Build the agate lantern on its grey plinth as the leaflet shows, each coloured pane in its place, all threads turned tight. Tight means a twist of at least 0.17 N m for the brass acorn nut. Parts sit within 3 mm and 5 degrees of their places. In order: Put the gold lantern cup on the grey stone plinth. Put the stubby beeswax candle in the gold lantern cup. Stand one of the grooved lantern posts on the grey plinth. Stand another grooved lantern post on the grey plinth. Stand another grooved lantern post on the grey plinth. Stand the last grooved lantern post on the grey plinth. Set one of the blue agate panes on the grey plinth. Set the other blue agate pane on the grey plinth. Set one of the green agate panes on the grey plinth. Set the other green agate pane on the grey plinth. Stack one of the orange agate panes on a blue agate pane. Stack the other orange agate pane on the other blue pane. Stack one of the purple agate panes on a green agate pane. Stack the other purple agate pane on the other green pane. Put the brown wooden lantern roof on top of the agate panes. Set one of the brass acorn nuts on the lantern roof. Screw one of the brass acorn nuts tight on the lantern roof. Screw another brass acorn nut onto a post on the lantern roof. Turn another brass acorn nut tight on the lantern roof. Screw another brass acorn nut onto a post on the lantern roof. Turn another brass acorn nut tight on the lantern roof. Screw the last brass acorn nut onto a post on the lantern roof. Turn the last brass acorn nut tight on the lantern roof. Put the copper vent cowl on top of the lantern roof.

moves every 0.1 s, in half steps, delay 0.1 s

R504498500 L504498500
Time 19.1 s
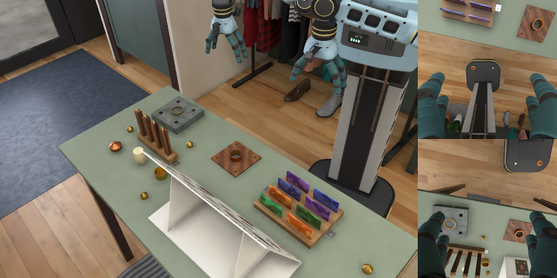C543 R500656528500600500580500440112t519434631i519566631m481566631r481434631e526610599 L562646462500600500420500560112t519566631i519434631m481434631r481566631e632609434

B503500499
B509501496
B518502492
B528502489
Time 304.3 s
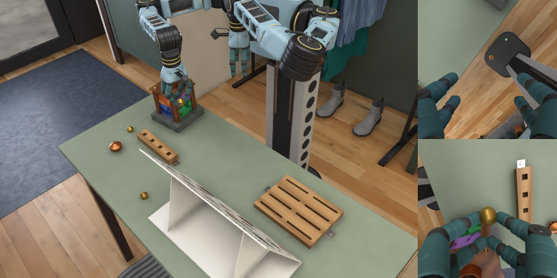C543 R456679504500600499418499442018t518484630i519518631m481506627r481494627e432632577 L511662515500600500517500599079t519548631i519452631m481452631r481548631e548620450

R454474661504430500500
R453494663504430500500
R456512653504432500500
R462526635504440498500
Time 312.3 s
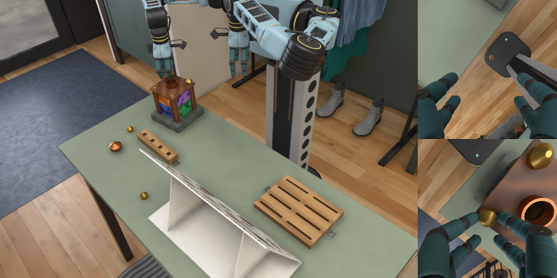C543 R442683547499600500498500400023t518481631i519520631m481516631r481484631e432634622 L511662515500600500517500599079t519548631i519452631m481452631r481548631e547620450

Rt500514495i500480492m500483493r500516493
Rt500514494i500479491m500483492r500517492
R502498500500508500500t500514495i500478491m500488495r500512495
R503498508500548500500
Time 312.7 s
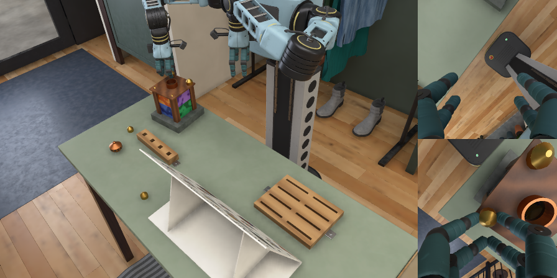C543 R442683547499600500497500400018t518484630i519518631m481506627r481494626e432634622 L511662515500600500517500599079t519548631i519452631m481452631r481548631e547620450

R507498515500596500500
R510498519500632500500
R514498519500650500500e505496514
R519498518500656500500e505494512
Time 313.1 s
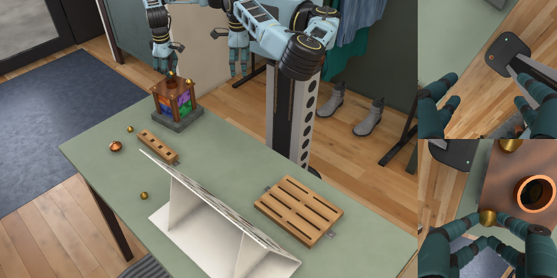C543 R443683549499600501440500420018t518484631i519518631m481506627r481494627e433634624 L511662515500600500517500599079t519548631i519452631m481452631r481548631e547620450

R523498514500658500500e503496508
R525498510500658500500e502498502
R526498504500658500500e498496496
R526498498500658500500
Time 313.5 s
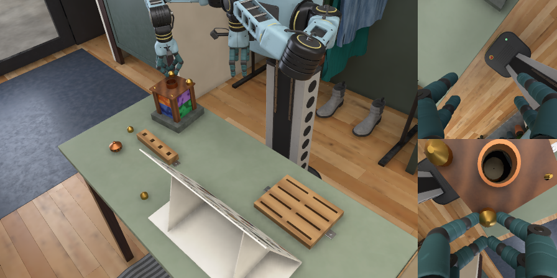C543 R446683551500600501401500484018t518484631i519518631m481506627r481494627e434634625 L511662515500600500517500599079t519548631i519452631m481452631r481548631e547619450

R525498494500658500500
R523498490500660500500
R519498486500660500500
R516498481500660500500
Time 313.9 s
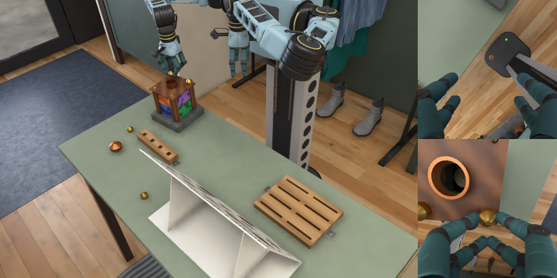C543 R449683550501600501425500566018t518484631i519518631m481506627r481494627e433634624 L511662515500600500517500599079t519548631i519452631m481452631r481548631e547620450

R512498479500658500500
R508498479500658500500
R504498478500650500500e494500479
R501498484500610500500e495498484
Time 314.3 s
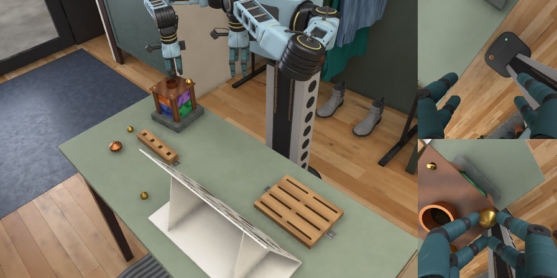C543 R451683546502600500513500599018t518484631i519518631m481506627r481494627e432635620 L511662515500600500517500599079t519548631i519452631m481452631r481548631e547620450

R503498492500556500500t501511496i500483494m500493497r500507497e496494496
R504498504500478502500t500504499i500494498m500498499r500502499
R505496514500412502500t500499500i500501500m500501500r500499500
R502496520500368500500t500497500i500503500m500503500r500497500
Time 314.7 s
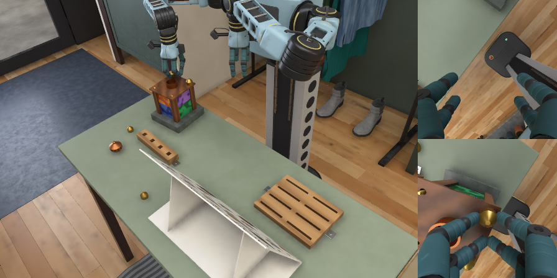C543 R451683545502600500527500596019t518483631i519519631m481506627r481494627e431634619 L511662515500600500517500599079t519548631i519452631m481452631r481548631e547620450

R500498524500348500500t500496500i500504500m500504500r500496500
R494498524500342500500
R490500523500340500500i500500499
R486498517500340500500i500499500m500507502r500494502e506496521
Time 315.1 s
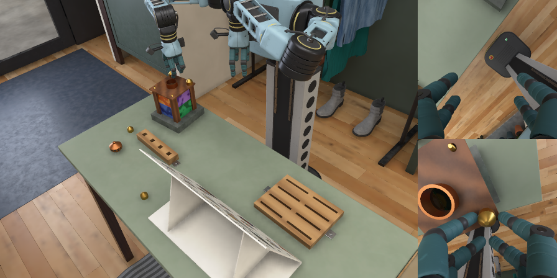C543 R450683549501600501448500585027t518479631i519522631m481510627r481490627e432634622 L511662515500600500517500599079t519548631i519452631m481452631r481548631e547620450

R483498515500340500500m500509503r500492503e505490512
R479500508500340500500
R478500504500340500500m500506502r500494502
R478498498500338500500r500496501
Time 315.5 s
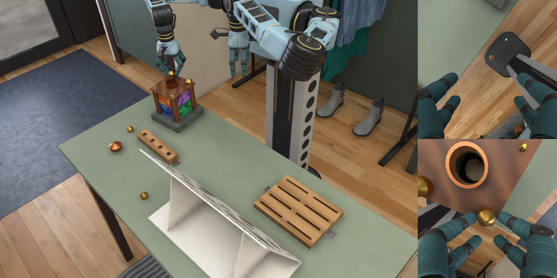C543 R446683551500600501400500502026t518479631i519521631m481518630r481482630e433634625 L511662515500600500517500599079t519548631i519452631m481452631r481548631e548620450

R481498492500338500500m500503501r500497501
R483500488500338502500
R485500483500340502500r500498500
R490500481500346502500r500499500e494496481
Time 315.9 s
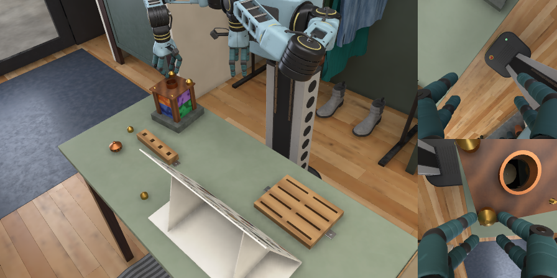C543 R443683550499600501428500430026t518479631i519521631m481521631r481480631e433634625 L511662515500600500517500599079t519548631i519452631m481452631r481548631e547620450

R494500481500358500500r500499500
R497498486500398500500
hold
hold
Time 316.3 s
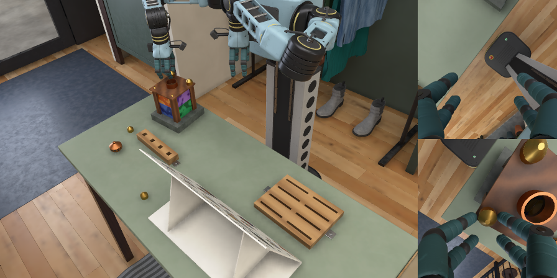C543 R442683547499600500491500400026t518479631i519521631m481521631r481479631e432634623 L511662515500600500517500599079t519548631i519452631m481452631r481548631e547620450

hold
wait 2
Rt500505500i500495500m500495500r500504500
hold
Rt500505500i500495500m500495500r500504500
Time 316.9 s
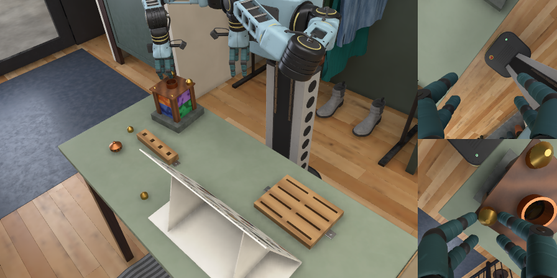C543 R442683547499600500497500400025t518480631i519521631m481520631r481479631e432634622 L511662515500600500517500599079t519548631i519452631m481452631r481548631e547620450

Rt500499500i500500499m500496500r500504501
Rt500504499i500493498m500495499r500504499
Rt500509496i500485494m500488495r500511495
Rt500515494i500478491m500482491r500517491
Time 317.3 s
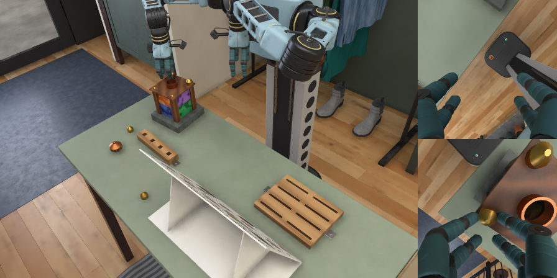C543 R442683547499600500497500400021t518482631i519519631m481514631r481485631e432634622 L511662515500600500517500599079t519548631i519452631m481452631r481548631e547620450

Ri500478491m500484492r500516492
R504498502500506500500t500514495i500477491
R505498507500548500500r500509497
R509498513500596500500
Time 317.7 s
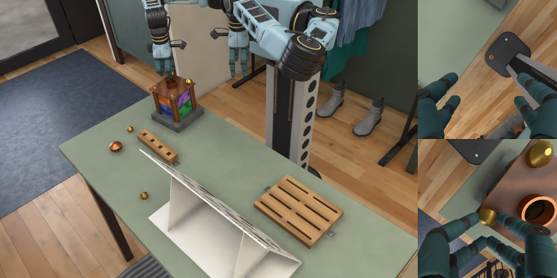C543 R442683547499600500495500400019t518483630i519518631m481505627r481493626e432634622 L511662515500600500517500599079t519548631i519452631m481452631r481548631e547620450

R513498517500632500500
R514498519500648500500
R519498518500654500500
R523500514500658500500
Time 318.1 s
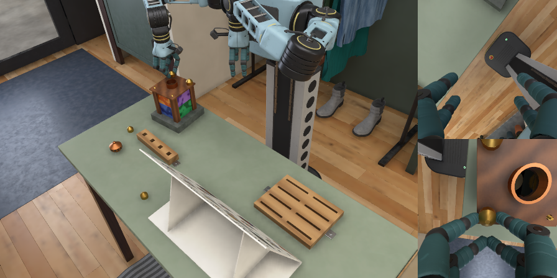C543 R443683550499600501432500427018t518483631i519517631m481505627r481494627e433634624 L511662516500600500517500599079t519548631i519452631m481452631r481548631e547620450

R525500508500658500500e502498502
R526498504500660500500e498492496
R526498498500658500500
R527498492500658500500
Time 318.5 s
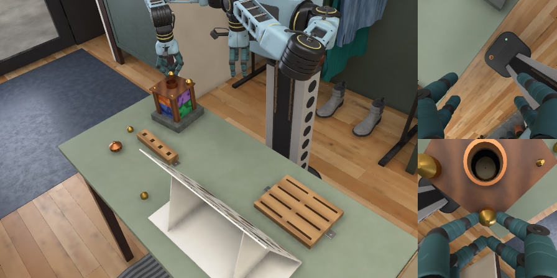C543 R447683551500600501400500506018t518483631i519517631m481505627r481494627e433634625 L511662516500600500517500599079t519548631i519452631m481452631r481548631e547620450

R523498488500658500500
R520500484500660498500
R516498481500660500500
R512498479500660500500
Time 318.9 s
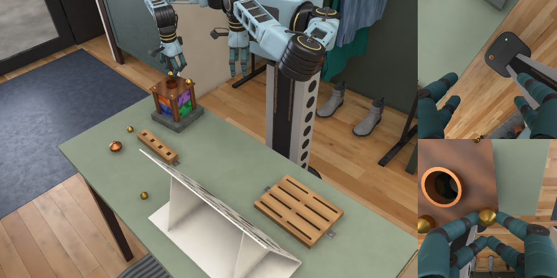C543 R450683549502600501450500587018t518483631i519517631m481505627r481494627e432634622 L511662515500600500517500599079t519548631i519452631m481452631r481548631e547620450

R506498476500658500500
R502500478500650500500
R501500484500610500500
R501498492500554500500t501511496i500484494m500493497r500507497e499494494
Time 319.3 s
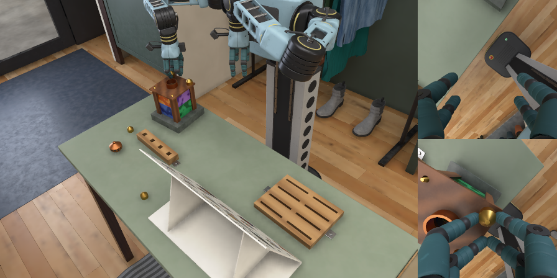C543 R451683545502600500522500598018t518483631i519517631m481505627r481494627e431635619 L511662515500600500517500599079t519548631i519452631m481452631r481548631e547620450

R504498504500478500500t500504499i500494498m500498499r500502499
R505498514498412500500t500499500i500501500m500501500r500499500
R504498522498368500500t500497500i500503500m500503500r500497500
R500498524500348500500t500496500i500503500m500504500r500496500
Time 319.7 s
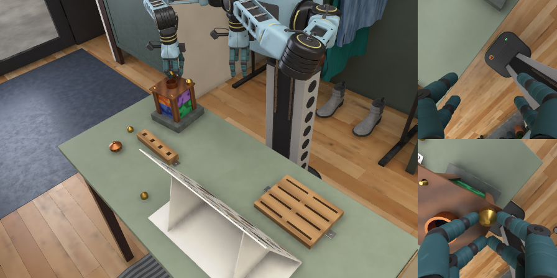C543 R451683546502600500500500600023t518481631i519520631m481507627r481492628e432634620 L511662515500600500517500599079t519548631i519452631m481452631r481548631e547619450

R494498524500342502500m500503500
R490500521500340500500t500499500m500505501r500495501
R486498517500340500500m500508502r500492502
R483498515500340500500m500509503r500492503
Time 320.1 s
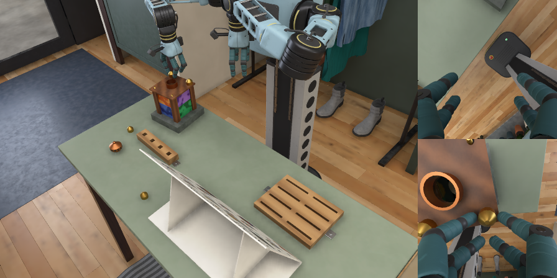C543 R450683549501600501430500571027t518478631i519521631m481511628r481488628e433634623 L511662515500600500517500599079t519548631i519452631m481452631r481548631e548619450

R479498508500340500500m500508502r500493502
R478500504500340500500m500506502r500495502
R478500498500340500500e498492500
R478500494500338502500r500498501
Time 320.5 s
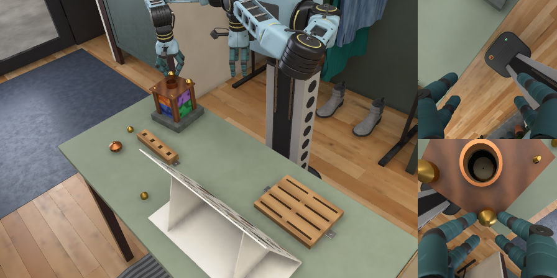C543 R446683551500600502400500491027t518479631i519522631m481520630r481481631e433634625 L511662515500600500517500599079t519548631i519452631m481452631r481548631e548619450

R481498488500338502500
R485498485500340500500m500501500r500499500
R490500481500346500500
R494500479500358500500
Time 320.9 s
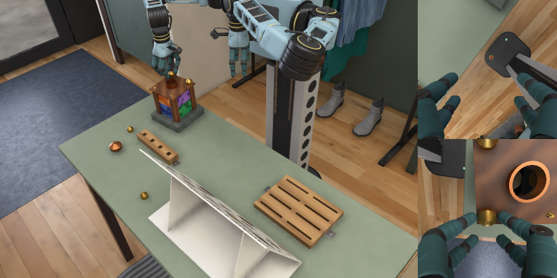C543 R443683549499600501445500416027t518479631i519522631m481521631r481479631e433634624 L511662515500600500517500599079t519548631i519452631m481452631r481548631e547620450

R497500486500398500500
R501498492500442502500
hold
hold
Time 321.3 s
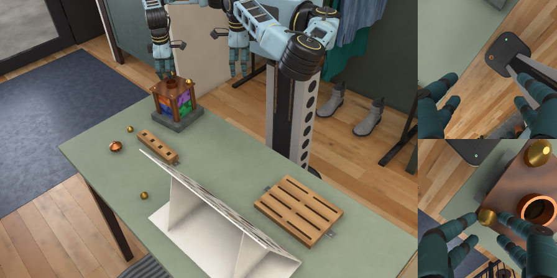C543 R442683547498600500497500400027t518479631i519522631m481521631r481479631e432634622 L511662515500600500517500599079t519548631i519452631m481452631r481548631e547620450

R502498500500498500500
hold
hold
Rt501504500i500494500m500496500r500505500
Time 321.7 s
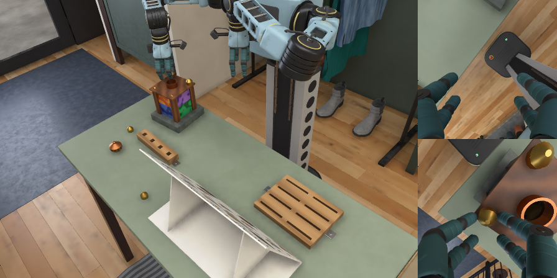C543 R442683547498600500498500400027t518479631i519522631m481521631r481479631e432634622 L511662515500600500517500599079t519548631i519452631m481452631r481548631e547620450

R504500500
Rt500504500i500494500m500496500r500505500
Rt500499500i500499499m500496500r500504500
Rt500503499i500494498m500497499r500504499
Rt500508497i500486495m500490496r500511496
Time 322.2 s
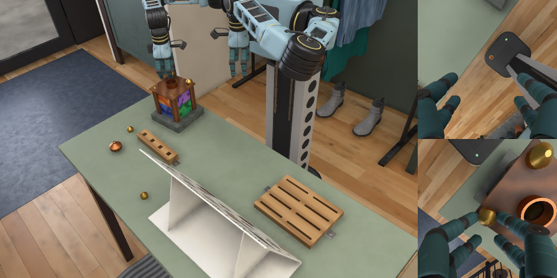C543 R442683547498600500498500400022t519480631i519519632m481517631r481484631e432634622 L511662515500600500517500599079t519548631i519452631m481452631r481548631e547620450

Rt500514495i500478491m500483493r500517492
Rt500514494i500477490m500483492r500517492
R502498502500508500500t500515494
R503498508500548500500t500514495m500491496r500509496
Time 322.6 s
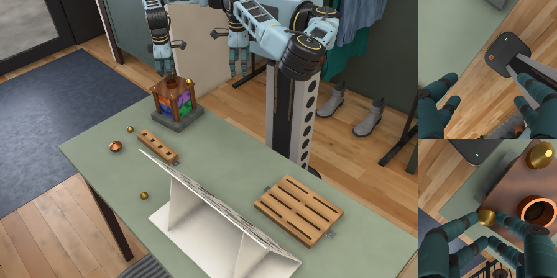C543 R442683547498600500497500400018t519482630i519517631m481507627r481495627e432635622 L511662515500600500517500599079t519548631i519452631m481452631r481548631e547620450

R507498515500596500500i500477490
R510498519500632500500e505496514
R514498519500650500500e505494512
R519498518500656500500e503492508
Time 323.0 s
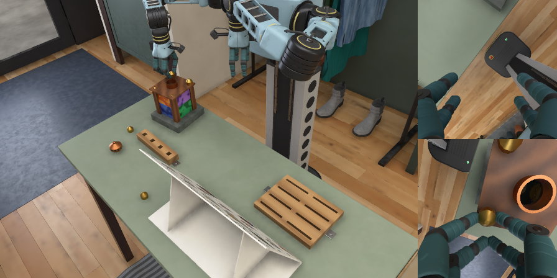C543 R443683549499600501440500420018t519483630i519517631m481507627r481495627e433634624 L511662515500600500517500599079t519548631i519452631m481452631r481548631e547620450

R523498514500658500500
R525498508500658500500
R526498504500658500500
R526498498500658500500
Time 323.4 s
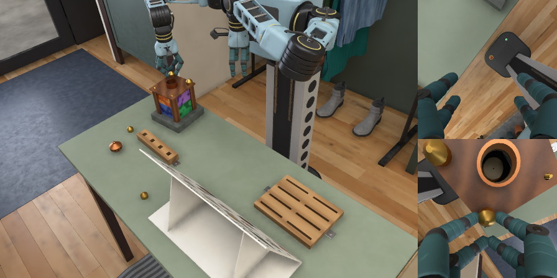C543 R446683551499600501401500484018t518483630i519517631m481507627r481495627e433634625 L511662516500600500517500599079t519548631i519452631m481452631r481548631e547620450

R527498494500658500500
R523498488500660500500
R522498484500660500500
R516498479498660500500e494500477
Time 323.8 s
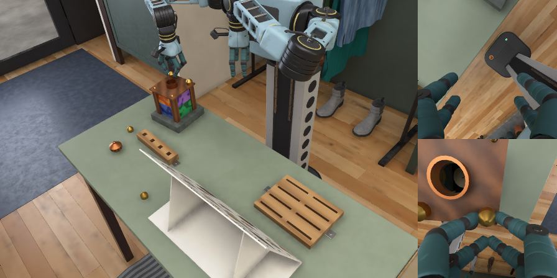C543 R449683550501600502425499566018t518482630i519517631m481507627r481495627e433634624 L511662515500600500517500599079t519548631i519452631m481452631r481548631e547620450

R512498479498658500500e494494481
R506498476498658500500
R502498478500650500500
R501498484500610500500
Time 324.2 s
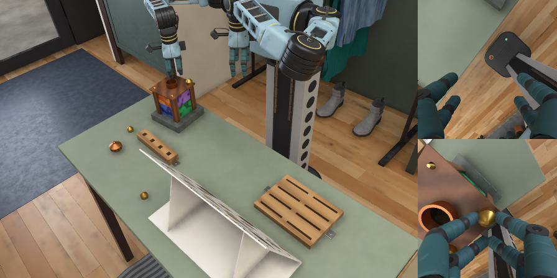C543 R451683546502600500503500600018t518482630i519516631m481507627r481495627e432634620 L511662515500600500517500599079t519548631i519452631m481452631r481548631e547620450

R501498492500554500500t500511497i500483494m500493497r500507497
R502496504500478500500t500504499i500494498m500498499r500502499
R505496514500412500500t500499500i500501500m500501500r500499500
R502498522500368500500t500497500i500503500m500503500r500497500
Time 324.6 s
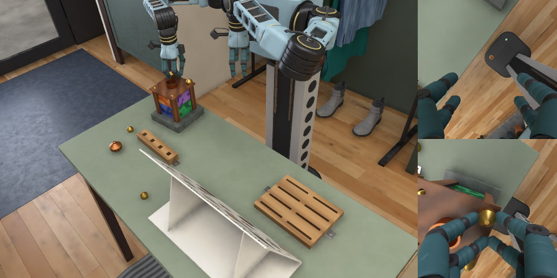C543 R451683545502600500527500596020t518482631i519518632m481507627r481494627e431634619 L511662515500600500517500599079t519548631i519452631m481452631r481548631e547620450

R500498524500348500500t500497500i500503500m500503500r500497500
R494498524500342500500r500497500
R490498521500340500500m500505501r500495501e506494521
R486498517500340500500t500501500m500508502r500491502e506494521
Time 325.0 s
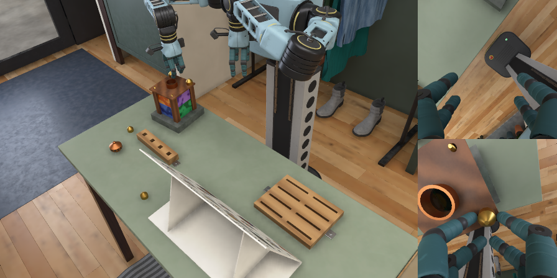C543 R450683549501600501448500585026t518479631i519521632m481510628r481491628e432635622 L511662515500600500517500599079t519548631i519452631m481452631r481548631e547620450

R483500513500340500500t500501500m500509503r500490503e505494514
R481498508500340500500t501500500m500507502r500491502e503494508
R480500504500340500500t500499500m500505502r500494502
R478498498500338500500m500503501
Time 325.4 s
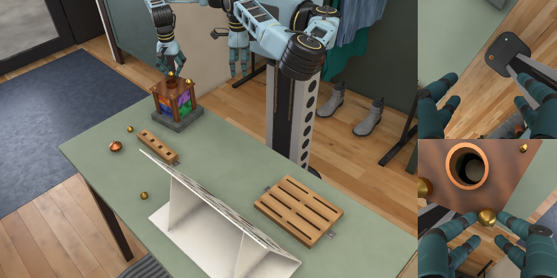C543 R447683551500600502401500513026t519479631i519521632m481519630r481482630e433634624 L511662515500600500517500599079t519548631i519452631m481452631r481548631e548620450

R478500494500338500500r500498501
R481500488500340500500
R485500485500340500500m500501500r500499500
R490500481500344500500
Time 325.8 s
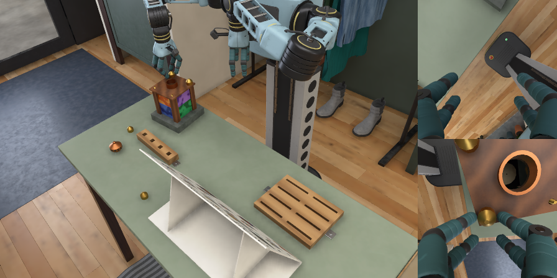C543 R443683550499600501428500431026t518478631i519521632m481521631r481479631e433634624 L511662515500600500517500599079t519548631i519452631m481452631r481548631e547620450

R494498479500358502500
R497498486500398502500
R501498492
R502500496500476500500
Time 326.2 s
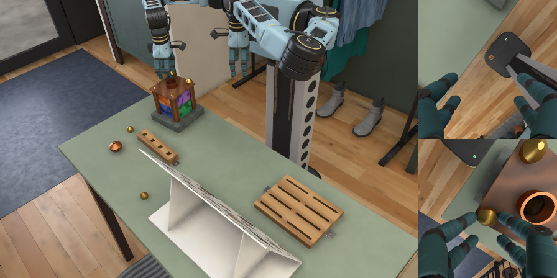C543 R442683547498600500491500400026t518478631i519521632m481521631r481479631e432635622 L511662515500600500517500599079t519548631i519452631m481452631r481548631e547620450

hold
hold
hold
Rt500505500i500494499m500496500r500505500
hold
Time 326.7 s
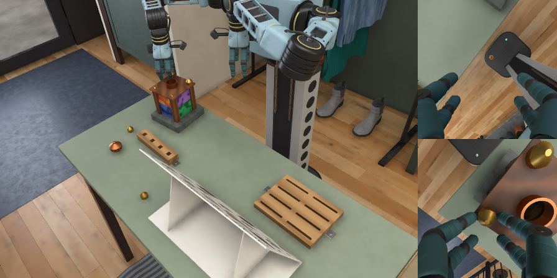C543 R442683546498600500498500400026t518478631i519521632m481521631r481479631e432635622 L511662515500600500517500599079t519548631i519452631m481452631r481548631e547620450

Rm500496500
Rt500499500i500499500m500496500r500504500
Rt500504499i500493498m500496499r500504499
Rt500509497i500485495m500489496r500512496
Rt500515494i500478491m500483492r500518492
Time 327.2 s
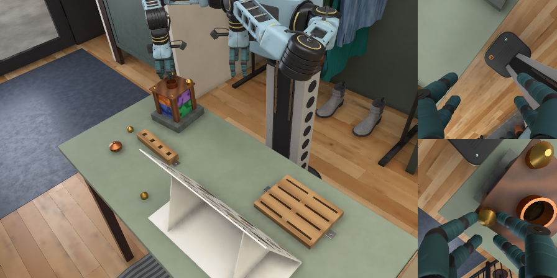C543 R442683546498600500498500400021t518481631i519518631m481514630r481487630e432635622 L511662515500600500517500599079t519548631i519452631m481452631r481548631e547620450

Rt500515494i500478490m500484492r500516492
R504498502500508500500t500515494i500477490m500488495r500511494e500492502
R505498509500548500500m500491496r500509496
R507498515500596500500
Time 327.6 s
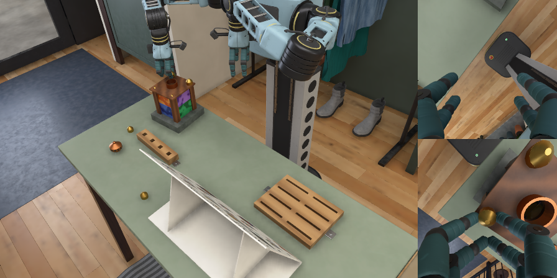C543 R442683547499600500495500400018t518483630i519517631m481506627r481495627e432635622 L511662515500600500517500599079t519548631i519452631m481452631r481548631e547620450

R510498519500632500500
R514498519500650500500
R519498518500656500500
R523498514500658500500
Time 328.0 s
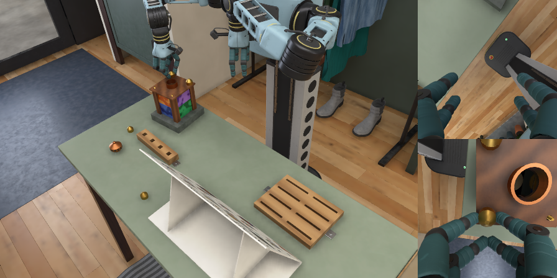C543 R443684549499600501432500427018t518483630i519517631m481506627r481495627e433634624 L511662516500600500517500599079t519548631i519452631m481452631r481548631e547620450

R525496508500658500500e500494500
R528496504500658500500
R526496498500658500500
R527498492500658500500
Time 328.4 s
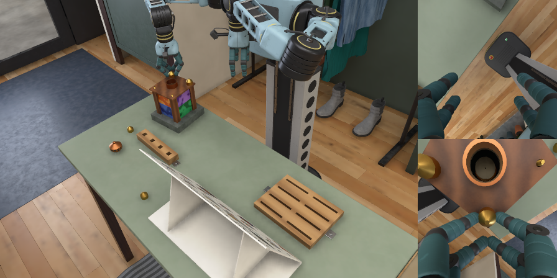C543 R447683551500600502400500506018t518483630i519517631m481506627r481495627e433634625 L511662516500600500517500599079t519548631i519452631m481452631r481548631e547620450

R523498488500660500500
R522498484500660500500
R516498481500660500500
R512498479500658500500e492496479
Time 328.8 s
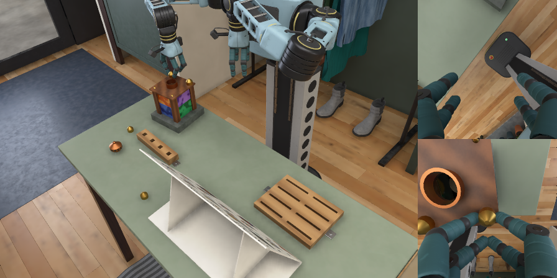C543 R450684549501600501441500581018t518483630i519517631m481506627r481495627e433635623 L511662515500600500517500599079t519548631i519452631m481452631r481548631e547620450

R506496476498658500500
R502496478498650500500
R501496484498610500500
R503498492500554500500t500511497i500483493m500493497r500507497
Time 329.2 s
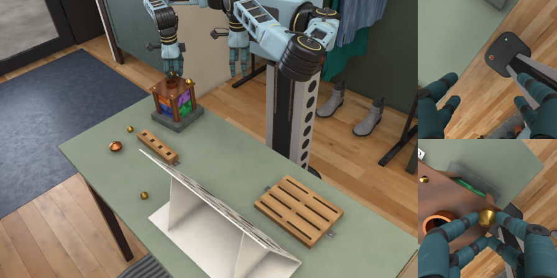C543 R451683545502600500522500597018t518483630i519517631m481506627r481495627e431634620 L511662515500600500517500599079t519548631i519452631m481452631r481548631e547620450

R504496504500476500500t500504499i500494498m500498499r500502499
R505496514500412500500t500499500i500501500m500501500r500499500
R502496520500370502500t500497500i500503500m500503500r500497500
R500496524500350502500t500497500i500503500m500503500r500496500
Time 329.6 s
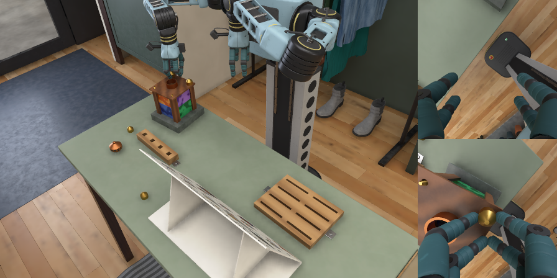C543 R451683546502600500510500600022t518481631i519519632m481508627r481493628e431635620 L511662515500600500517500599079t519548631i519452631m481452631r481548631e547620450

R494498524500342500500r500497500e506492519
R490500521500340500500t500500499m500505501r500493501
R486500517500340500500t500501500m500508502r500491502
R483500513500340500500t501500500m500509503r500491503
